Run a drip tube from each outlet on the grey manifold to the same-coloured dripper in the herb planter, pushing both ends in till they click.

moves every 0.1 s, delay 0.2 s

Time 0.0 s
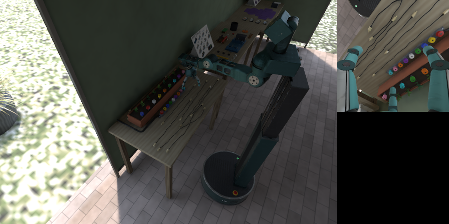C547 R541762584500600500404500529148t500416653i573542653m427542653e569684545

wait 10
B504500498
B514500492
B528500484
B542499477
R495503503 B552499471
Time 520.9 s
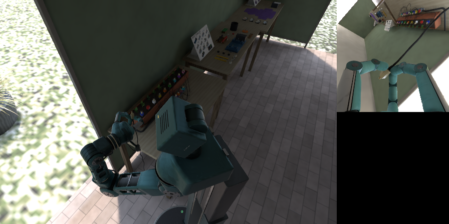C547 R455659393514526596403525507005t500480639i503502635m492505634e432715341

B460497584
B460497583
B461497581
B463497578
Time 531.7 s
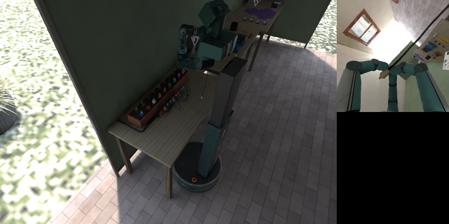C547 R583659600588526540454525585005t500480639i503502635m492505634e525715588

hold
hold
hold
hold
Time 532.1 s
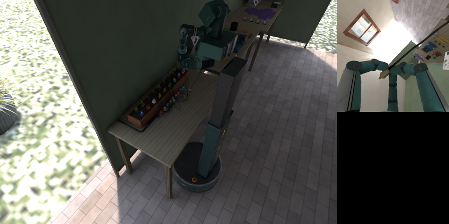C547 R583659600588526540454525585005t500480639i503502635m492505634e525715588

hold
hold
hold
hold
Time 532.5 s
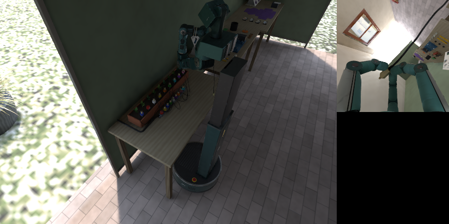C547 R583659600588526540454525585005t500480639i503502635m492505634e525715588

hold
hold
hold
hold
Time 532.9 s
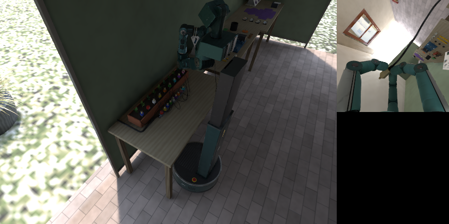C547 R583659600588526540454525585005t500480639i503502635m492505634e525715588

hold
hold
hold
hold
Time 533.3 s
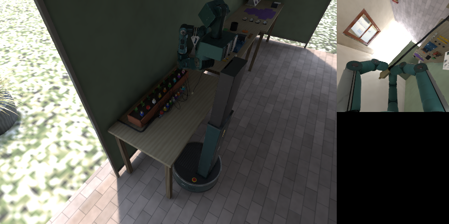C547 R583659600588526540454525585005t500480639i503502635m492505634e525715588

hold
hold
hold
hold
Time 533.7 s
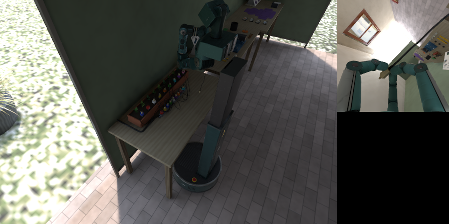C547 R583659600588526540454525585005t500480639i503502635m492505634e525715588

hold
hold
hold
hold
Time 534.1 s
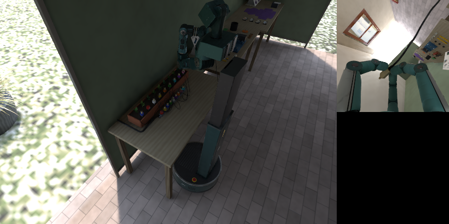C547 R583659600588526540454525585005t500480639i503502635m492505634e525715588

hold
hold
hold
hold
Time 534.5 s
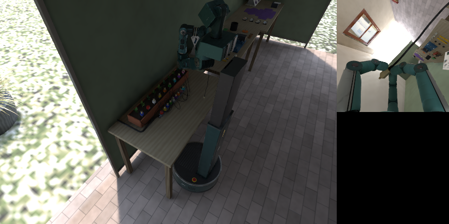C547 R583659600588526540454525585005t500480639i503502635m492505634e525715588

hold
hold
hold
hold
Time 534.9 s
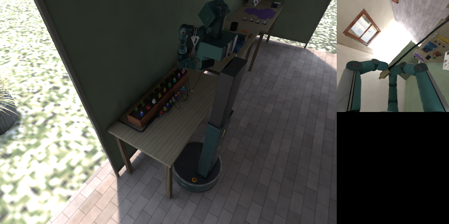C547 R583659600588526540454525585005t500480639i503502635m492505634e525715588

hold
hold
R495516499495502498500
R489534498490503496500
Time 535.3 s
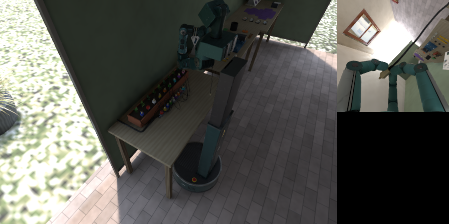C547 R583659600588526540454525585005t500480639i503502635m492505634e525715588

R484549497485503494500
R481556494482500492500
R479559489479495492500
R479556484478490493500
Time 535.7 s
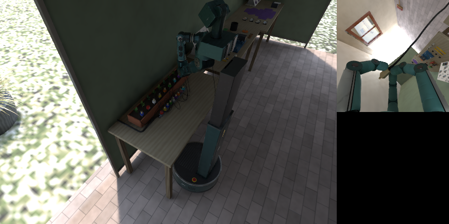C547 R578675599591526533459541581005t500480639i503502635m492505634e527727579

R481550481477486494500
R482546481477484494500
R481542482477482495500
R480539482477481495500
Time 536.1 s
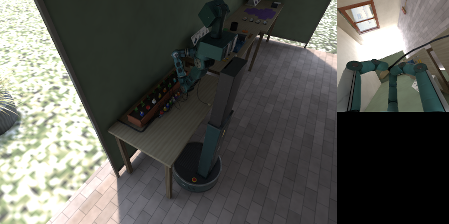C547 R569697592588527539454569556005t500480638i503501635m492505634e533746552

R480537482478481495500
R480536483479480495500
R480534483479480495500
R479533483480479494500
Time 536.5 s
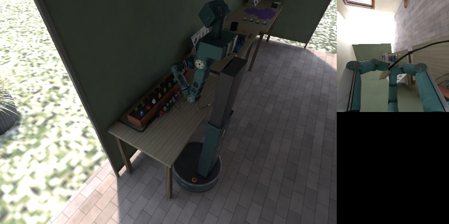C547 R561714585578535552450585517005t500480638i503501635m492505634e544753530

R479532484481479494500
R479532485481478493500
R479530486481478493500
R478530486482477494500
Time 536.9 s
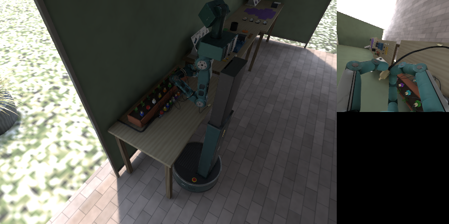C547 R551728579564545562459588478005t500480638i502501635m492505634e558753521

R477529487483477494500
R476529488484476494500
R475528487484476494500
R474528486484475495500
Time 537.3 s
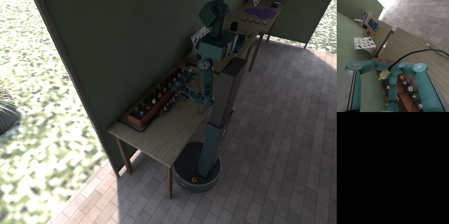C547 R541741573547556568481582446005t500480638i502501635m492505634e569752521

R473529483484475496500
R473530479484475497500
R474531474483476497500
R475531470483476497500
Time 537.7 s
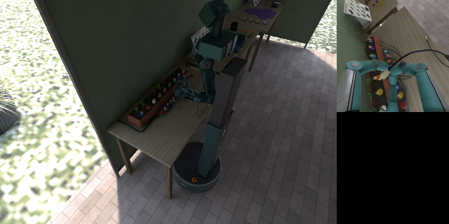C547 R529754567527569568510568427005t500480638i502501635m492505634e575751526

R476530464482476498500
R477529459480477498500
R480528454479479498500
R481526449478480498500
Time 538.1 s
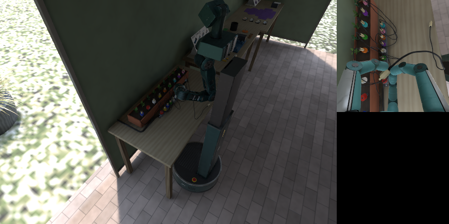C547 R518767553508583555540548421005t500480638i502501635m492505634e577750533

R482525446478481498500
R481524446478483499500
R480525449479485501500
R479527452481486501500
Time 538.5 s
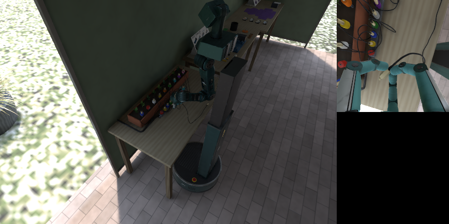C547 R510779530499596528563522426005t500480638i502501635m492505634e574750536

R480526458483488502500
R481522466486491502500
R485518474489493502500
R488514480491495502500
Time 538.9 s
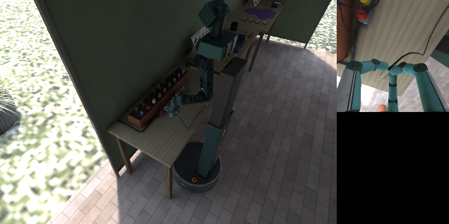C547 R502789511495600503576506436005t500480638i502501635m492505634e570751535

R493508489
R497502497498499501500i477487472m523486474
R500500500
hold
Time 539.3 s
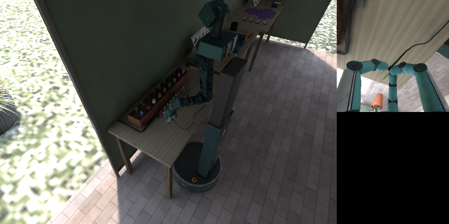C547 R498794503493599493580501440005t500480638i502501635m492505634e569751533

hold
hold
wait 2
R503513501500501500500
R506527502500502500500
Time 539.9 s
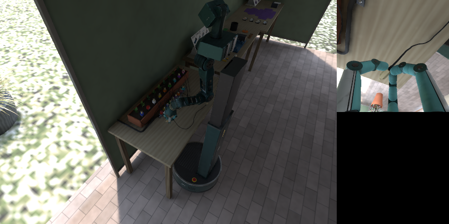C547 R498794503493599492580501441005t500480638i502501635m492505634e570751533

R508534502500503500500
R509534502500503500500
R508534502500503500500
R508534503
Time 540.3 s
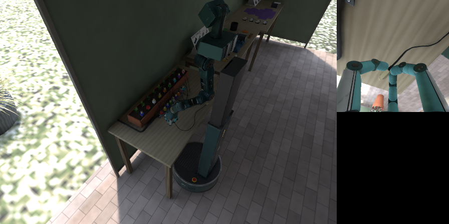C547 R500805504493599492578501438005t500480638i502501635m492505634e572751535

R508534502500502500500
R508532502500503500500
R505525501
R502518501
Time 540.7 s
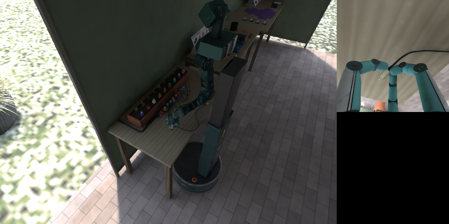C547 R504820505493600493576501435005t500480638i502501635m492505634e573750537

R500513500
R499509500t500522485i481490480m519489482
R499505500t500508496i493496494m507496495
Rt500499500i500500501m500500501
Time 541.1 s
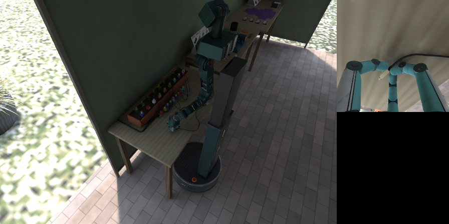C547 R504827505493599493575501434005t500480638i502501635m492505634e572750537

Ri501501500m499501500
Rt500499499i501501500m498501500
Rt500498499i502501499
Rt500496498i506504499m496503499
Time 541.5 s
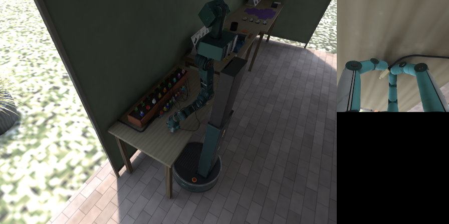C547 R504828505493599493575501434009t500478639i504502636m490506636e571750536

Rt500491499i516509500m490506500
Rt500494498i516509501m490506501
Rt500498499
R501498500t500503499m496502501
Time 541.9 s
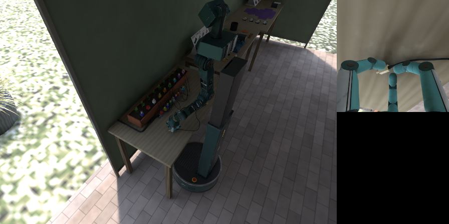C547 R504828505493599493575501434025t500471638i513508635m484509635e571750537

R500491498t500505500
R500483497
R500479497t500502500
R500479498
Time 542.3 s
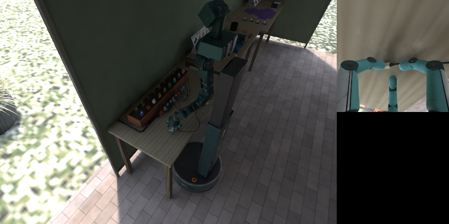C547 R504825505493599493575501434034t500474637i521512636m479512636e571750537

R499479497
R499480497
R499487498
R500496499
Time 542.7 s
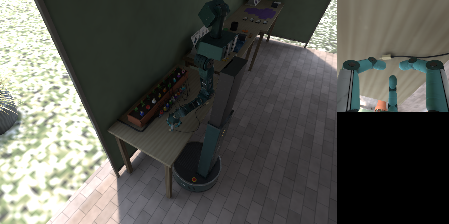C547 R504816504493599493575501434033t500475637i522512636m479512636e572750538

hold
hold
R498499500498505500500
R496498501497511499500
R495497501496518498500
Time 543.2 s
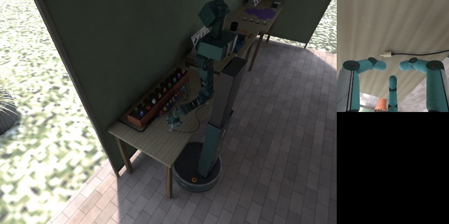C547 R504814503493599493575501434033t500475637i522512636m479512636e572750538

R495497501495523497500
R495497500494525497500
R496498501493526497500
R496499501493526498500
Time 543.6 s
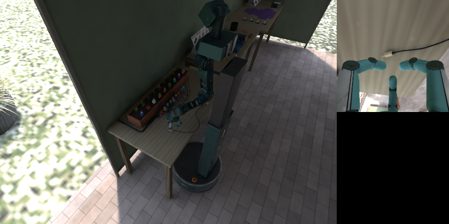C547 R502813503493599488558495419033t500475637i522512636m479512636e570751535

R496499502494525498500
R496499501495523497500
R496500500495521497500
R497503500496516498500
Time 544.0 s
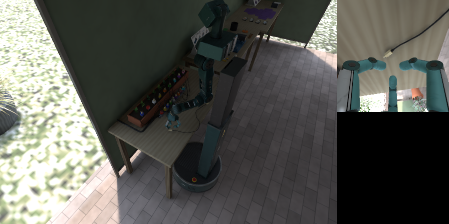C547 R501813504490598482524484404033t500475637i522512636m479512636e567752531

R498504501497511499500
R499503501499506499500
R500501501500502500500
hold
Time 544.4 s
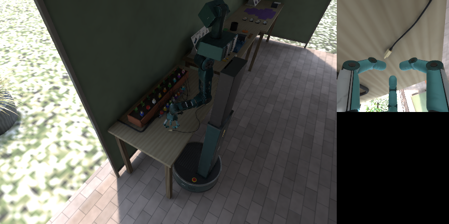C547 R499813504488597478500478402033t500475637i522512636m479512636e565753528

hold
R503514501506500500500
R505528502512500499500
R505531501513500499500
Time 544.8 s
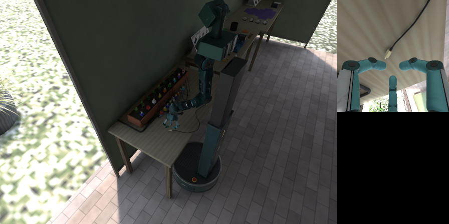C547 R499814504488597478498478403033t500475637i522512636m479512636e565753528

R502526500511500500500
R501519501508500500500
R500512500505500500500
R500507500503500499500
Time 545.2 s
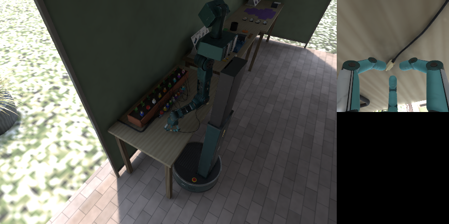C547 R501825505489599495497494400033t500475637i522512636m479512636e560753527

R500505500502500500500
R500502500501500500500
hold
R500500500
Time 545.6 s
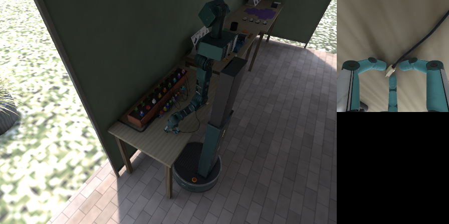C547 R501829505489599500497500400033t500475637i522512636m479512636e557753525

Rt500503499i498499500m502499500
Rt500505499i496498500m504498500
Rt500505500
Rt500504500i496498500m504498500
Rt500503500i496498500m504498500
